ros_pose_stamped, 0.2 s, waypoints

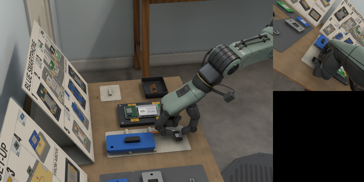R 419 381 12, 3 1 -100, 94 35 3, 14, tips 22 33 128, 23 79 130, 8 53 90, -13 49 80. Base. Camera 336 1304 756, 18 -82 -54, -98 -20 -2
pose: {position: {x: 0.4185, y: 0.3814, z: 0.0115}, orientation: {x: 0.569, y: 0.822, z: 0.013, w: 0.009}}
gripper: {position: 0.0138}
thumb: {thumb_x: 0.0224, thumb_y: 0.0331, thumb_z: 0.1283}
index: {index_x: 0.0235, index_y: 0.0792, index_z: 0.1300}
middle: {middle_x: 0.0080, middle_y: 0.0528, middle_z: 0.0897}
ring: {ring_x: -0.0132, ring_y: 0.0487, ring_z: 0.0797}
base: {forward: 0.0000, left: 0.0000, turn_left: 0.000}

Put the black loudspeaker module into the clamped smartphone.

pose: {position: {x: 0.4186, y: 0.3816, z: 0.0073}, orientation: {x: 0.569, y: 0.822, z: 0.014, w: 0.009}}
thumb: {thumb_x: 0.0224, thumb_y: 0.0329, thumb_z: 0.1283}
index: {index_x: 0.0231, index_y: 0.0789, index_z: 0.1296}
middle: {middle_x: 0.0080, middle_y: 0.0528, middle_z: 0.0899}
ring: {ring_x: -0.0132, ring_y: 0.0488, ring_z: 0.0789}
